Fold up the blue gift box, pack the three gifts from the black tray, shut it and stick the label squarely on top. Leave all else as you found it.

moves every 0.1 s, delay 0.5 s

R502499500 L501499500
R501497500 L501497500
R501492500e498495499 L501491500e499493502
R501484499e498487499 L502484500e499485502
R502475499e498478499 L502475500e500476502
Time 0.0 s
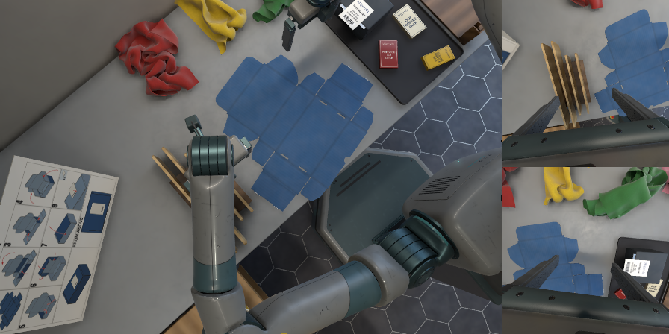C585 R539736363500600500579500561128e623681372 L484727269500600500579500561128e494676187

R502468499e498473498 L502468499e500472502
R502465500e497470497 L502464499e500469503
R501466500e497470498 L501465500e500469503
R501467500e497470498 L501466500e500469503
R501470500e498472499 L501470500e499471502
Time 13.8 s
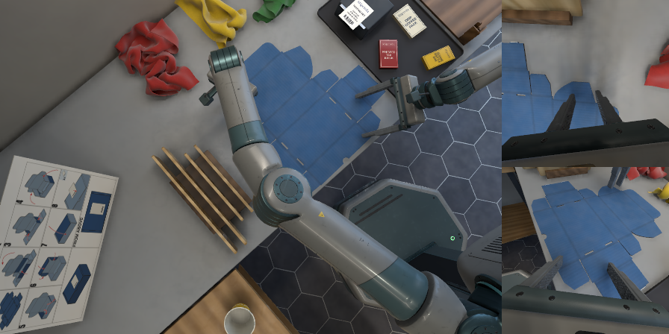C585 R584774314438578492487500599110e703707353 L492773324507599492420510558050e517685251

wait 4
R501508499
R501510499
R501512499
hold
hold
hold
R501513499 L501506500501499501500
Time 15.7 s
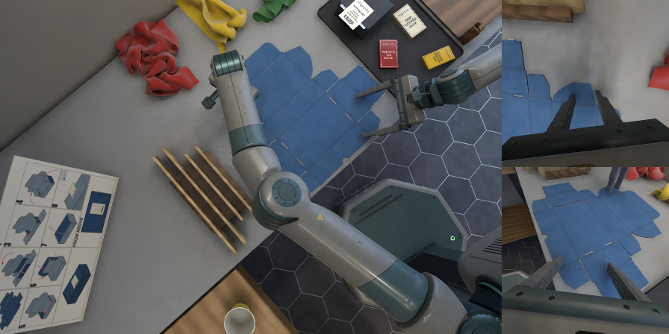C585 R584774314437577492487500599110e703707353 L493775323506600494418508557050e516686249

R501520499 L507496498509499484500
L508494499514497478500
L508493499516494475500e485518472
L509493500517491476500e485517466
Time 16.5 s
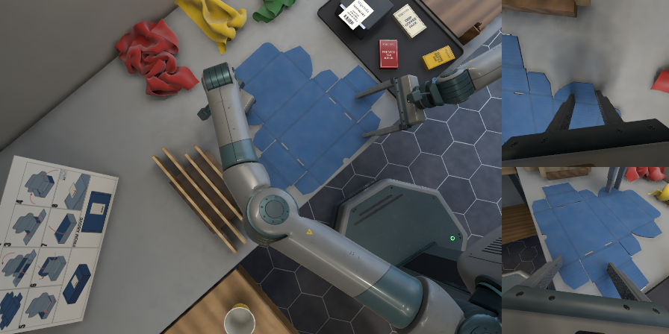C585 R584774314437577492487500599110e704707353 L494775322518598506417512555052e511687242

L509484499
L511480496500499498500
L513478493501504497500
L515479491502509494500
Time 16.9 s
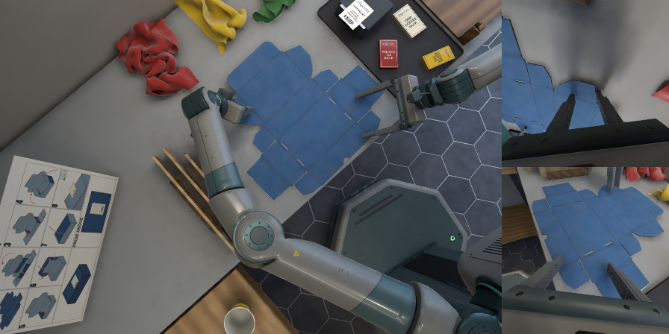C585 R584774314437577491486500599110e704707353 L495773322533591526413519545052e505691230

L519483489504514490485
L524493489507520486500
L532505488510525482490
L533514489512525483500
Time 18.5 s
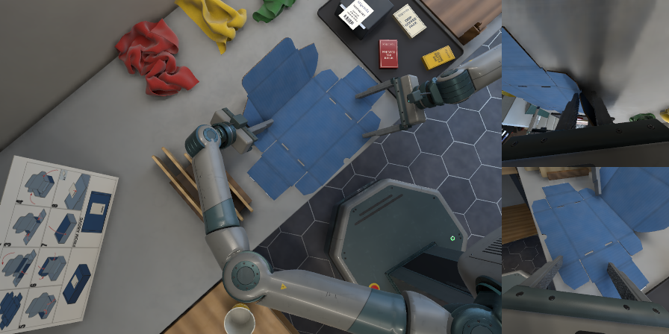C585 R584774314437577491486500599110e704707353 L514772313561568540433518572031e500702209

hold
L499495500
L500488499
L502480497
L505474494
L508471490501501501500
L512470486503501501500
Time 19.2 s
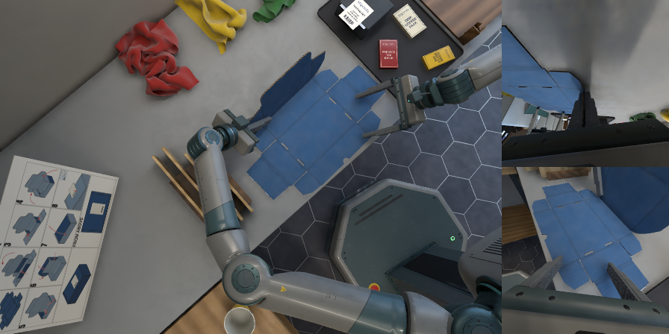C585 R584774314437577491487500599110e704707353 L514772313561568540433518572003e500703208

L516473482505501502500e494485468
L520477479507501503500e494485463
L523482476509501506500
L526487474512501508500
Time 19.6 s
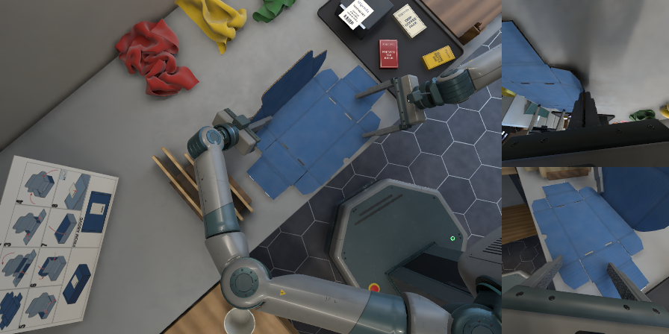C585 R584774314437577491486500599110e704707353 L515767312560569540432517571003e498699205

L527494472514501511500
L528500471516501513500
L528507472517501515500
L526512473517501516500
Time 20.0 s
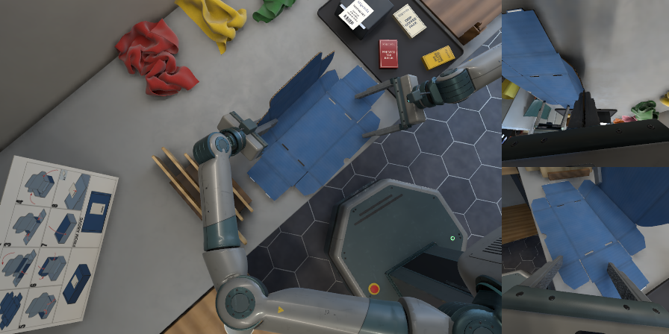C585 R584774314437577491485500599110e704707353 L519760308557570543432512572003e497695197

L524517476517502517500
L521520479517502516500
R502521500 L517521483515502515500
L513521487513501512500
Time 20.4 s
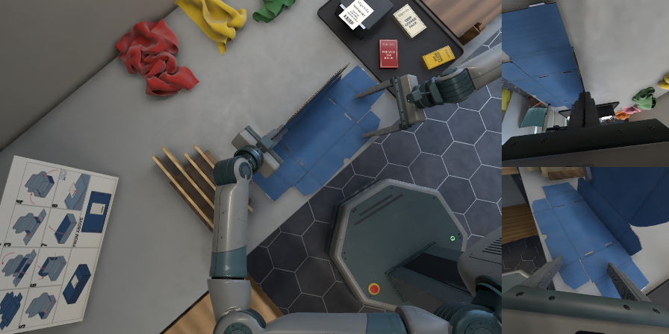C585 R584774314437577490485500599110e704707353 L525757300548569553431493572003e496692181

L509521491509501508500
L507523493505501504500
R502521500501503496500 L507526494502502501500
L506529494500502500500
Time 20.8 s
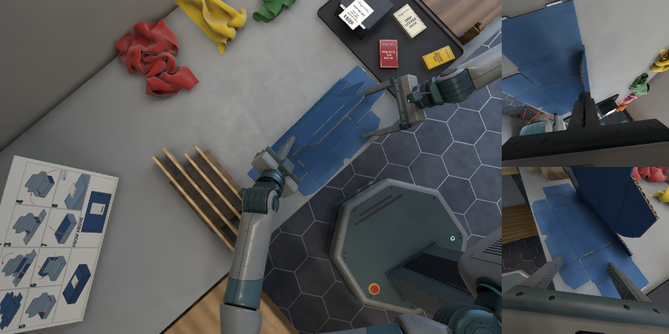C585 R584774314437577490485500599110e703707353 L533761292534565568436463567003e498692165

R502522500 L506530495
hold
R502523500
hold
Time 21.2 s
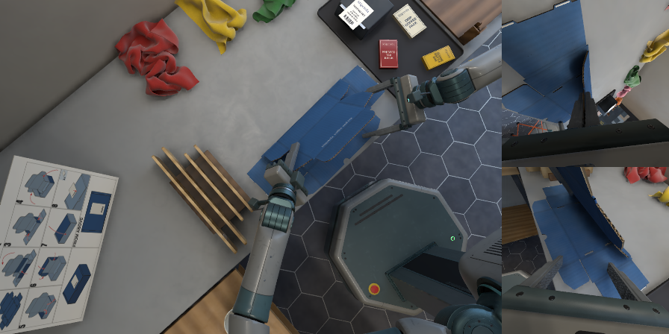C585 R584774314436576490485500599110e704707353 L535763290527559576441448561003e499694162

hold
hold
hold
hold
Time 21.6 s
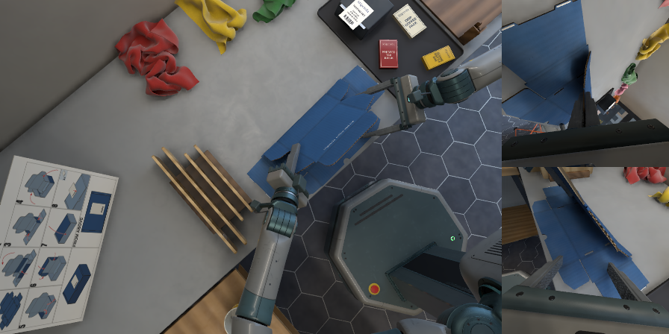C585 R584774314436576490485500599110e704707353 L535764290525556579442444559003e499695161

L504525497
L504526497
L503526497
L503526497
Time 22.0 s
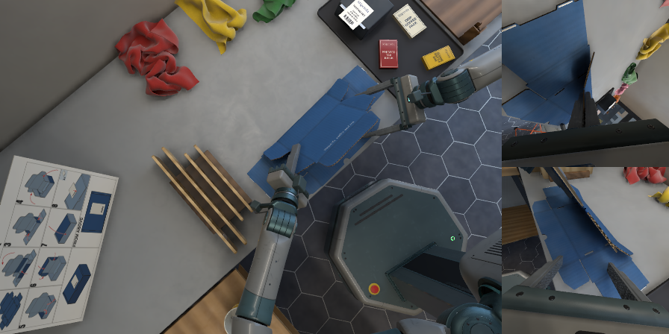C585 R584774314436576490485500599110e704708353 L536765290526556579442444559003e499695161

L503526497
L503526497
hold
L503526497
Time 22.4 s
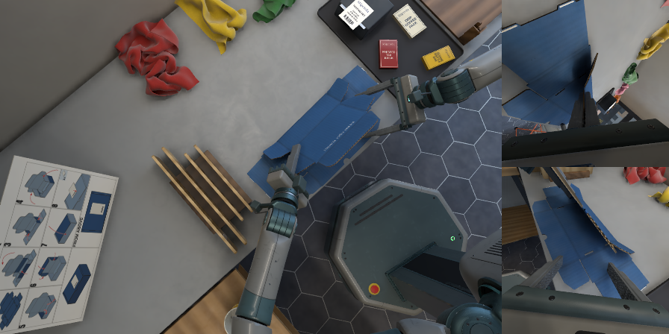C585 R584774314436576490485500599110e704708353 L536765289526556579442444559003e499696161

L503526498
L502526498
L502526498
L502526498
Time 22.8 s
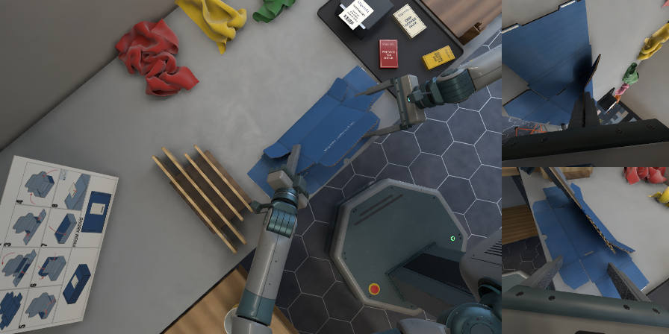C585 R584774314436576490485500599110e704708353 L536766289526556579442444559003e500696161

L502526498
L502526498
hold
hold
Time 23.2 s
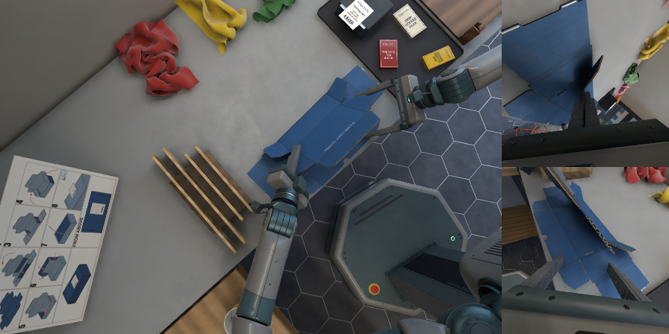C585 R584774314436576490485500599110e704708353 L536766289526556579442444559003e500696161

hold
hold
L502526498
hold
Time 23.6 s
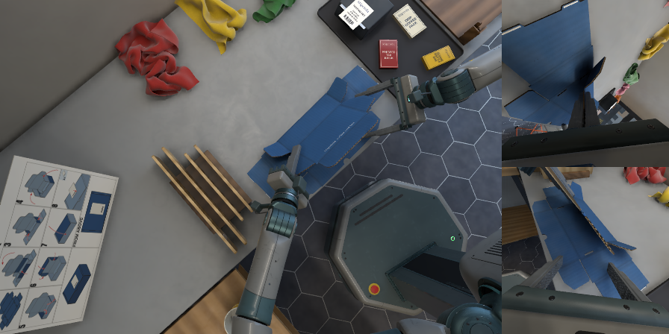C585 R584774314436576490485500599110e704708353 L536766289526556578442444559003e500696161

hold
L501526499
L501526499
hold
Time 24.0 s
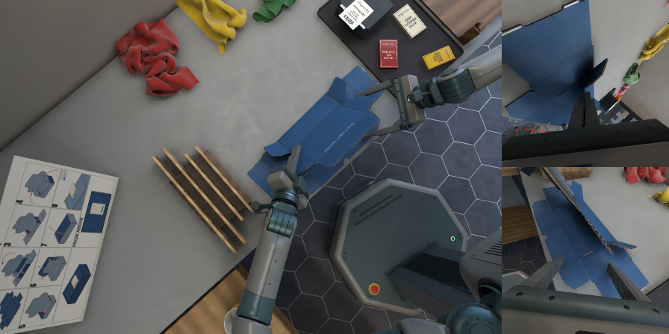C585 R584774314436576490485500599110e704708353 L536767289526556578442444559003e500696161

L501526499
hold
hold
R502524500
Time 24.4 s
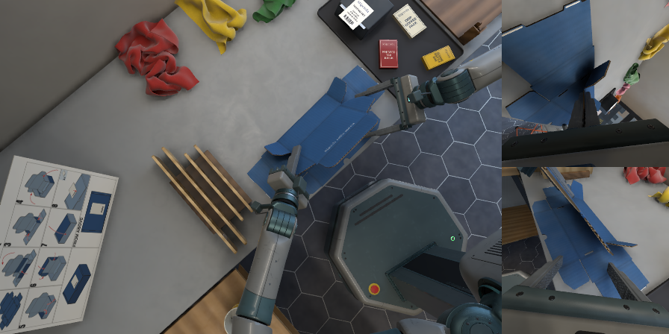C585 R584774314436576490485500599110e704708353 L536767289526556578442444560003e500696161

L500525500
L500525500
hold
hold
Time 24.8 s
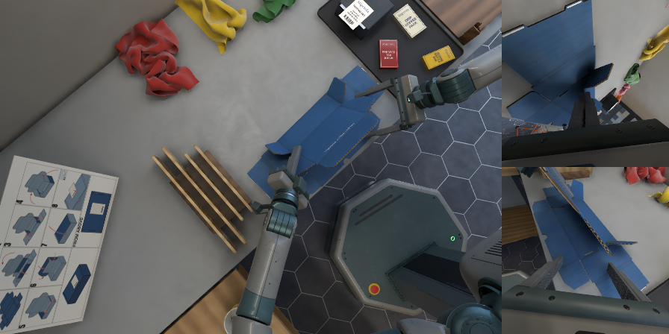C585 R584774314436576491485500599110e704708353 L536767289527556578442445560003e500696161

hold
hold
hold
L496503504492500496500
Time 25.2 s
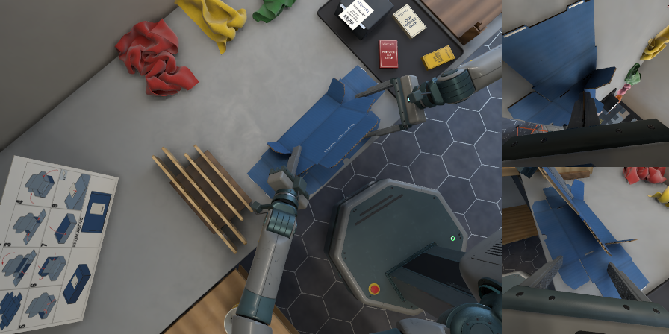C585 R584774314436576491485500599110e704708353 L537768289527557578442445560003e500696161

L494486506488499494500
L492480509485499492500
L490478511486499492500
R502523500 L490484510486499492500
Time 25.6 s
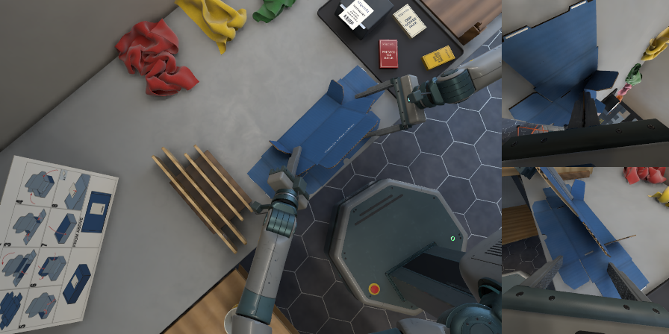C585 R584774314436576491485500599110e704708353 L537769288527557578442445560003e499697161

R502522500 L490488510486499492500
L490490511486499491500
L489492511486499491500
L488493512486499491500
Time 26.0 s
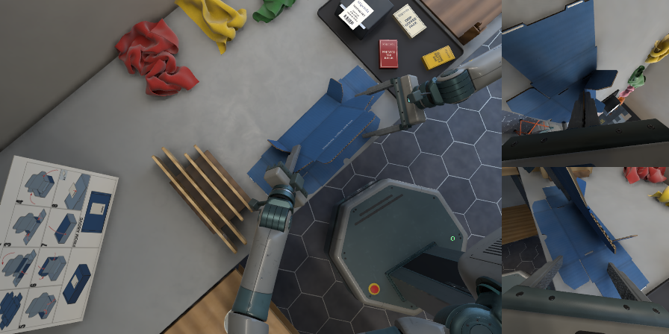C585 R584774314436576491486500599110e704707353 L536766290531560573439454564003e499694163

L487494513486499491500
L484496516484499489500
L481497519483499488540
L485498515486500490500
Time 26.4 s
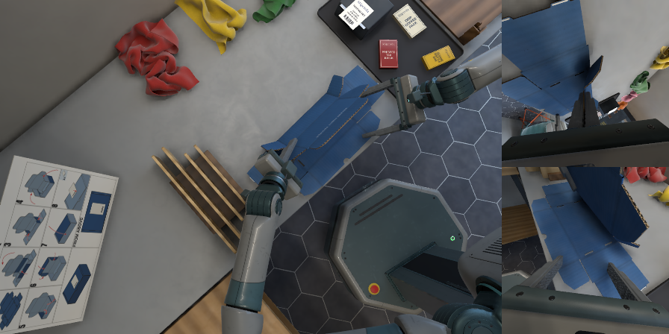C585 R584774314436577491486500599110e704707353 L532760293539566564434471570003e497692170

L491498511
hold
L496499499498500501500
L485496486496500504500
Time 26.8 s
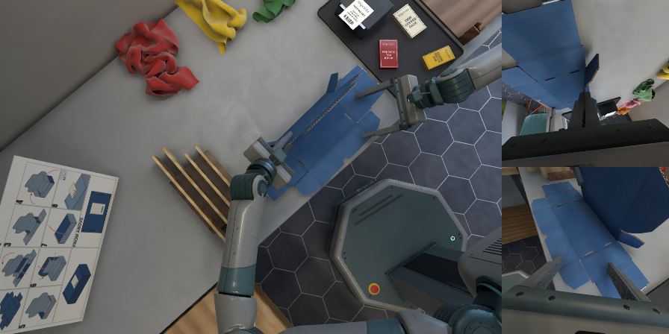C585 R584774314437577491486500599110e704707353 L528757298547569555431489572005e496693179

L471493473493500507500e499484486
L459489463491500509500
L454488462491500511500
L452492481494499514500
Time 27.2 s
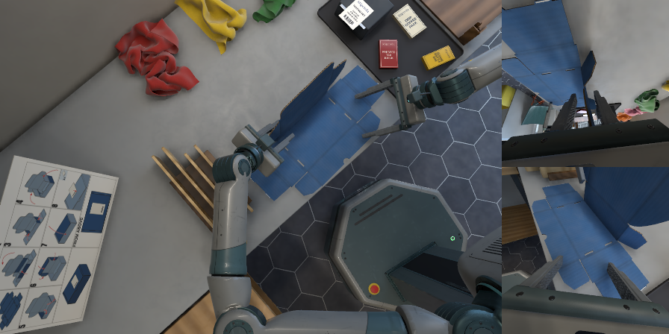C585 R584774314437577491486500599110e704707353 L525757301552570548431501573043e496693185

L452497506497499518500
L452502528501499520500
L456507540503499520500e499497532
L471517539505499515500e499502531
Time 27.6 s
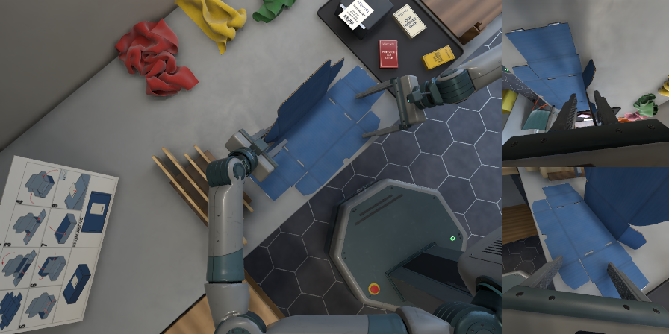C585 R584774314437577491486500599110e704707353 L517754293547577544431501573043e496688180

L489528533506500510500
L506538527507501504500
L515541522507501501500
R502521500 L514532515
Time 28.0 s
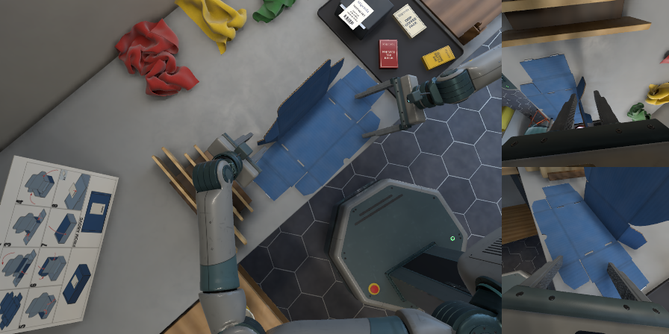C585 R584774314437577491486500599110e704707353 L504753292534585541431492572043e496686182

hold
hold
hold
hold
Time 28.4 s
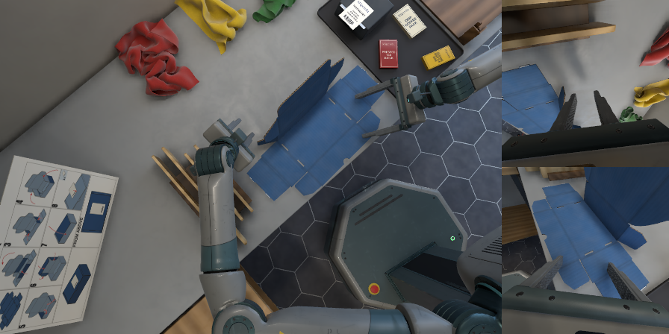C585 R584774314437577491486500599110e704708353 L498761304523585547433479571043e496689190

hold
hold
hold
L499502501
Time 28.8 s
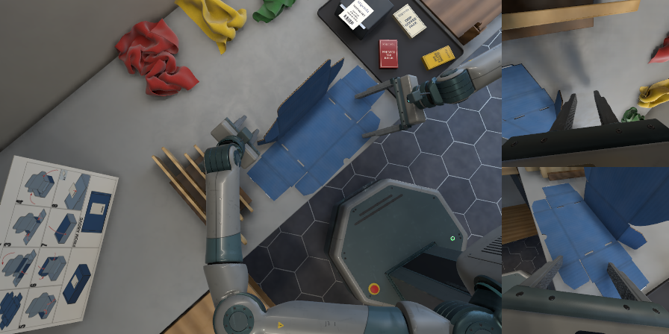C585 R584774314437577491486500599110e704708353 L501768307523584549433477571043e496692191

L499502502
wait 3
L510501487498500494500
L519502475496500487500
L526503463494500481500
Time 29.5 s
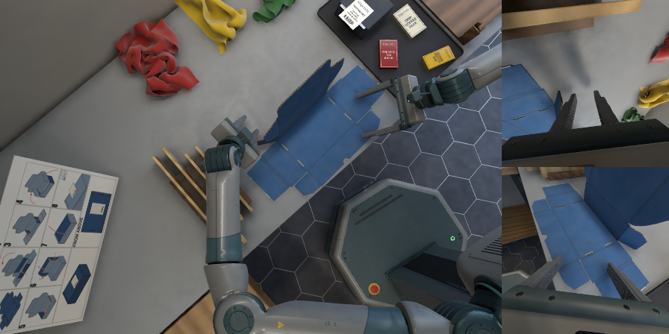C585 R584774314437577491486500599110e704708353 L500768307523584550433477571043e496692192

L530503461494501479500
L534502466497501481500
L538502475501501484500
L540502492506501486500
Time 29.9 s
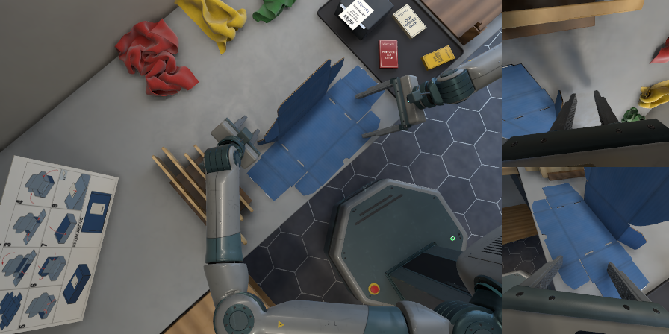C585 R584774314437577491486500599110e704708353 L503768304527583548432481571043e496692190

L541502508509501487500e502514496
L537502521510501489500e502516507
L531502528508500491500e501514517
L520501524506500494500
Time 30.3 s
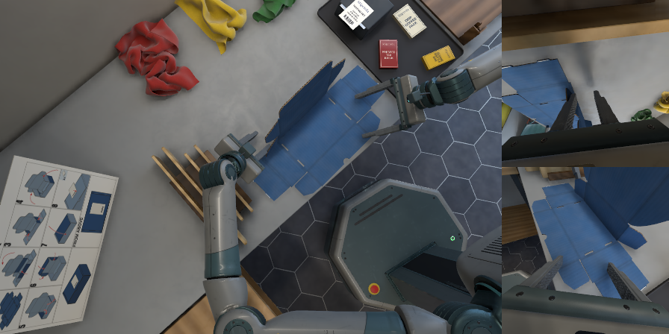C585 R584774314437577491486500599110e704708353 L512769293544578545430498572042e496695182

hold
hold
hold
hold
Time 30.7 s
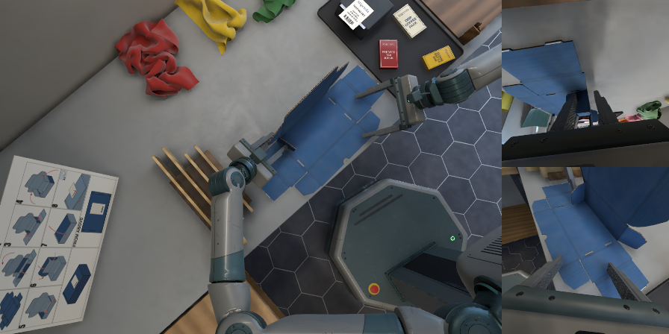C585 R584774314437577491486500599110e704708353 L524770297553567551431500572043e497699182

L500500501500500500460
L500500501500500500460
L500500501500500500469
hold
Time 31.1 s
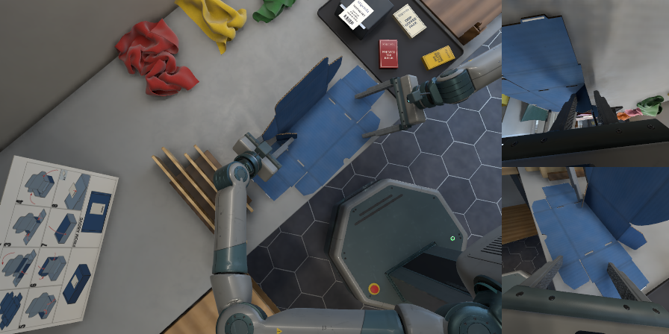C585 R584774314437577491486500599110e704708353 L527770300555564553431500572043e497701184

hold
hold
L500500501500498500536
L498497499499498501500
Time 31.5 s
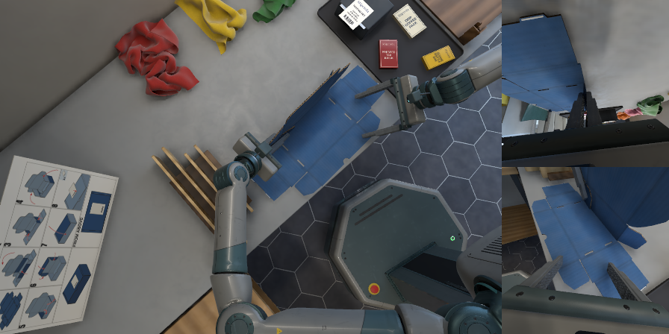C585 R584774314437577491486500599110e704708353 L527770300556564553431500572007e497701184

L489484491496498504500
L479469480494499507500
L470461470494503510500
L467464462495510511493
R502518500501503496500 L468476456499521513500
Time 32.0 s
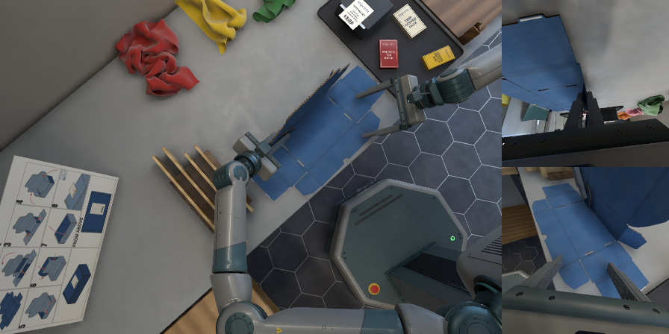C585 R584774314437577491486500599110e704708353 L527770301556564553431500572027e497701185

R502514500500504495503 L476489453503531514500
R503502500500508493500 L499499453503538518500
R503490500500512491505 L525504456501541522500e500491495
R499481501499517490500 L546506461499541525500e499487502
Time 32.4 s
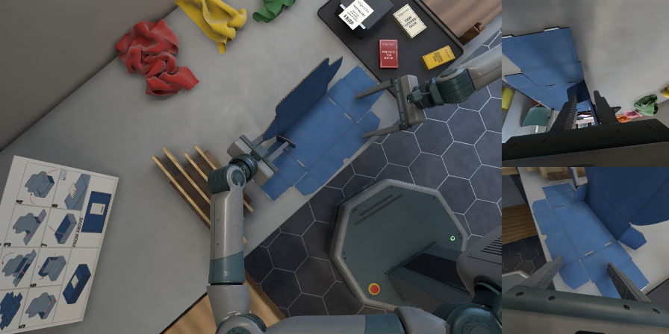C585 R584774314437577491486500599110e704708353 L520761294551571549431498573042e496695180

R493474501498521489500 L558506466498540526500
R482477502496528487500 L563506473498538525500
R472487503495534484500 L564508480498536524500
R464496505494538482500e415488482 L564509486498534523500
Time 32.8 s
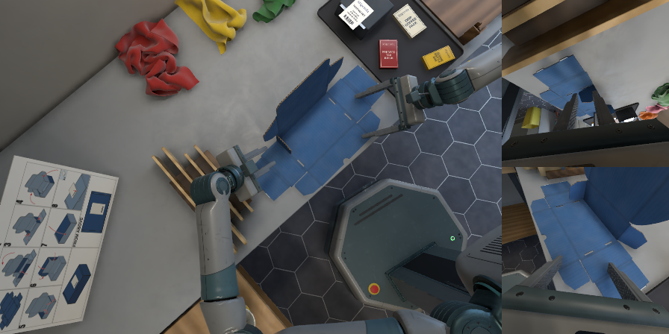C585 R584774314439579493489500599114e703707353 L514758280551578535458488590035e496691175

R461500505494540481500e412487476 L565509490499533523500
R461501505494541481500 L566509491499533522500
R462501503495540481500 L565509493499532521500
R468505502496531485500 L558514498499527518500
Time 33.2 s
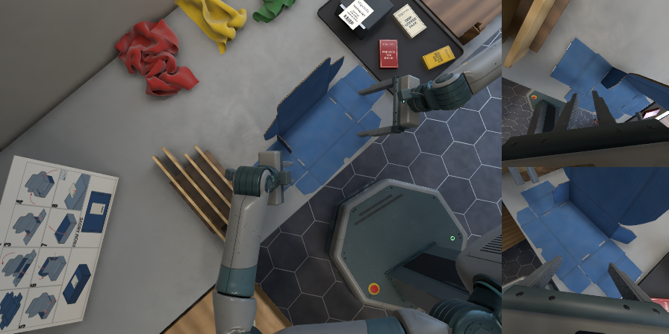C585 R581767314449586503512503599115e693703353 L531760270538591514503483599035e496688176

R474511502498521490500 L549521504499521514500
R483517502499511495500 L536522507499514510500
R490521502 L526519507500509506500
R495523501 L515511505500505503500e507505524
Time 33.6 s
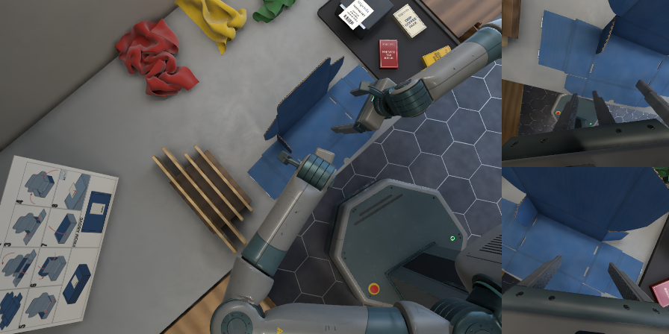C585 R569768317472595514554503584115e667700347 L551763267517599503541490591035e495687190

R498522501 L508506502
R500516500
R501513500
hold
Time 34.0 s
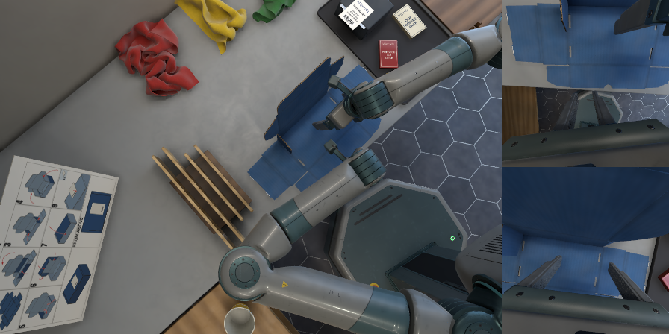C585 R560772317487598516572498569115e648701337 L566770268501600500562500579035e500691217

hold
hold
hold
R501513500
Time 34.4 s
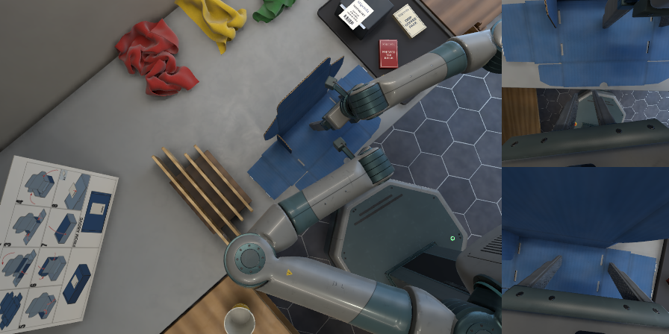C585 R559775318486598515572500569114e648703337 L568771268500600500563500577035e501691220

R501516500
R501517500
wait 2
R501518500 L500508501500501500500
R501519500 L499514501500502500500
L499517501
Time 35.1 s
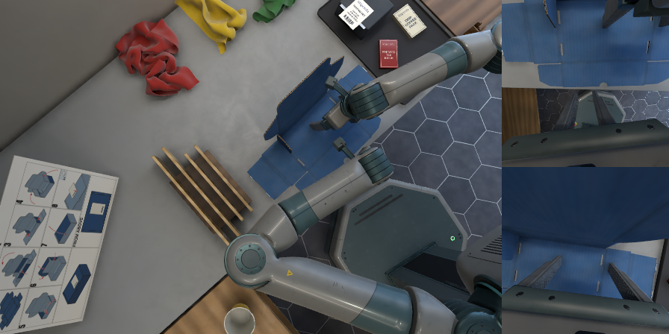C585 R559775318486598515572500569114e648703337 L568771269500600500563500577035e501691220

L499515501
R501520500 L498509503
L496505504
L495501506
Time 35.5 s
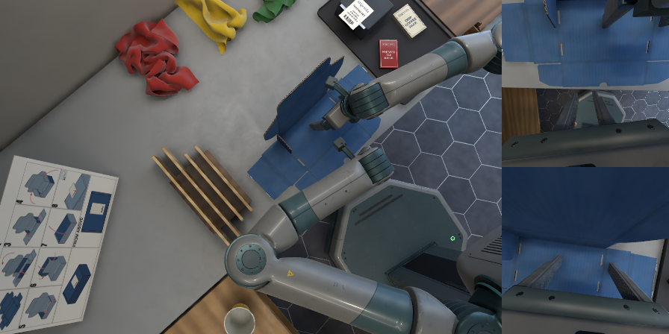C585 R559775318486598515572500569114e648704337 L568772269500600500564500577035e501692220

L493501507
L494500506502500498500
L496498504505500497500
L496497504508499495500
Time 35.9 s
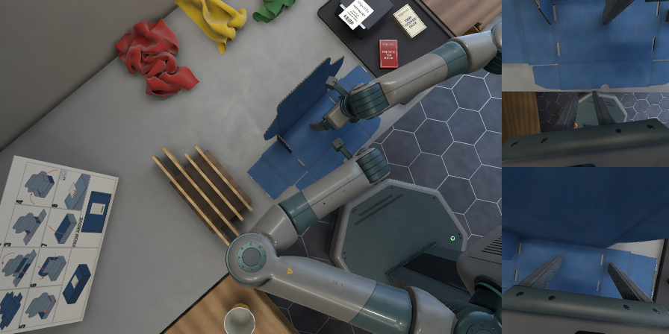C585 R559775318486598515572500569114e648704337 L568776269500600500565500576035e501694220

L495496505511500493500
L494496505511505491500
L493495506512511491500
L494494505511515491500
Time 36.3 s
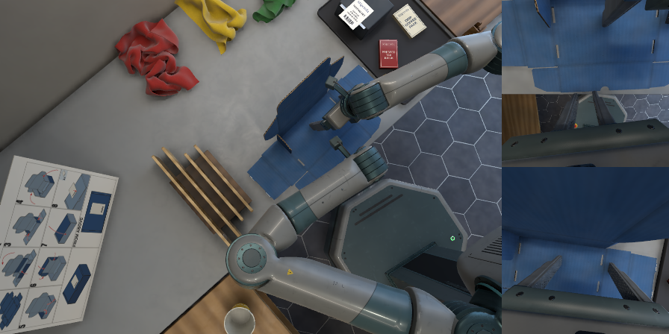C585 R559775318485598515572500569114e648704337 L567776270501600500565499576035e501694218

L495492505510516492500
L496489504509512492500
L496485506509508492500
L494481509510504491500
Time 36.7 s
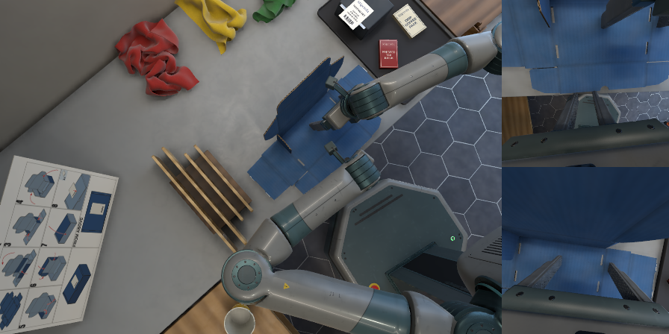C585 R559775318485598515572500569114e648704337 L567775270509599508566489574035e499695210

L492478512511501490500
L489475515512500489500e499491465
L486473518512500490500
L481474523511500490500
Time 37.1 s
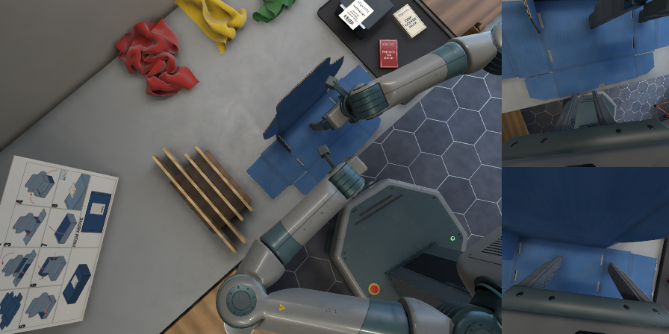C585 R559775318485598516573500568114e648704337 L566774270520597514574475562036e497695199

L477477527511500491500
L472485531509497493500
R503521499 L468493534508495496500
L469503532505495498500
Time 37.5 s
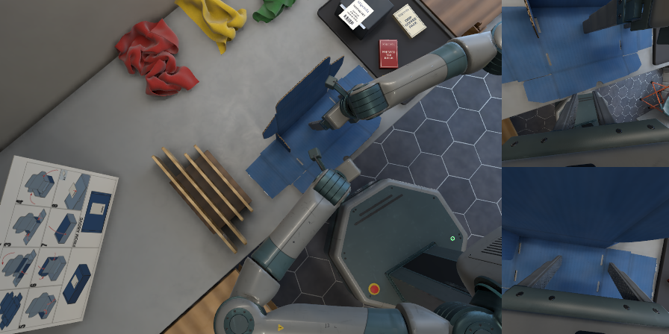C585 R559775318485598516574500568114e648704337 L565767271533592523572460557036e496692186

L471508529
L476514525
L480520521
L487522515
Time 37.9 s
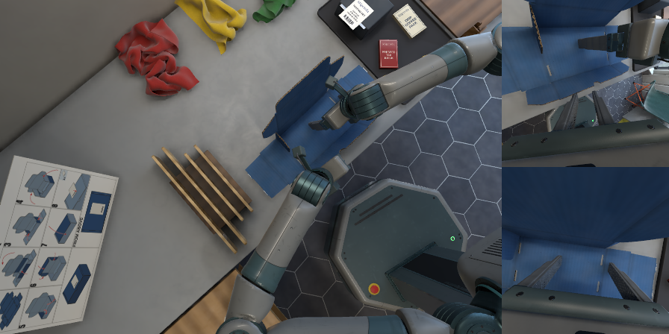C585 R559775318485598516574500568114e648704337 L559760278542585531566448554035e496691181

L492523509e500505508
L496524506500499501500e501507508
L497527506e501509508
R503522499 L498526505e501509507
